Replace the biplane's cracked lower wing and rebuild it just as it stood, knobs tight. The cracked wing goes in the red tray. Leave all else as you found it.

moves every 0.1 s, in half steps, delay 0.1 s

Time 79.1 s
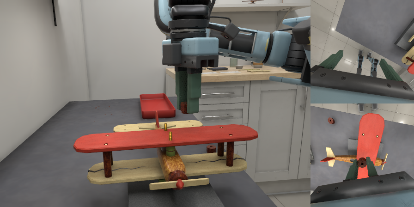C513 R516528364499600500537500407024e522488438 L555522292500600500464500593110e608479238

R540510552500598497500e516494555
R541510550500598500500e518494551
R541512550500600500500e520494554
R539512548500600500500e521496551
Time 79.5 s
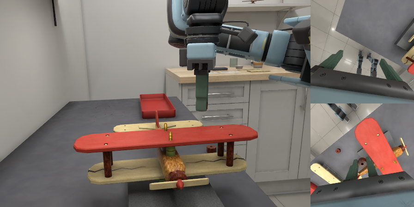C513 R524530374500600500472500404024e525487451 L555522292500600500464500593110e608479238

R534516545500600497500e521498545
R531524539500598497500
R527532534500600500500
R522536528500600500500
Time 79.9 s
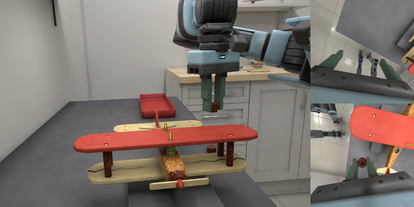C513 R533534385500600500410500457024e530487461 L555522292501600500464500593110e608479238

R518544524500598500500e511512525
R514550519500598500500e510510521
R510556515500598500500e506516516
R508562509500598500500e500526506
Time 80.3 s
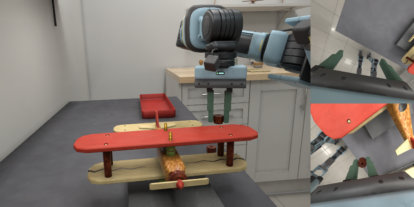C513 R537544390500600500405500531024e532490467 L555522292500600500464500593110e608479238

R503568503500598500500e496524501
R501572502499598498500
R500564500500586500500
R500554500500572500500
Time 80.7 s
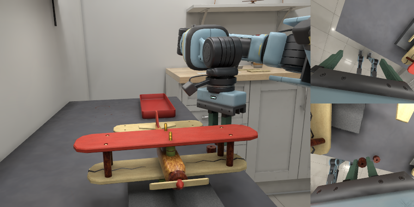C513 R538558392500600500451500587024e532495468 L555522292500600500464500593110e608479238

R500540500500546500500
R500530500500522500500
R500516500
R500504500500502500500
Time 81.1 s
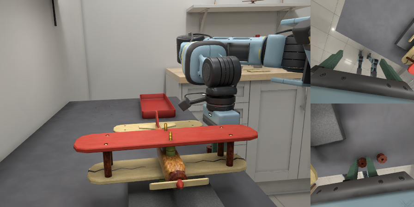C513 R538567392500600500486500599024e531500467 L555522292500600500464500593110e608479238

hold
hold
R500502500
R500504500
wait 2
R500504500500500500512
hold
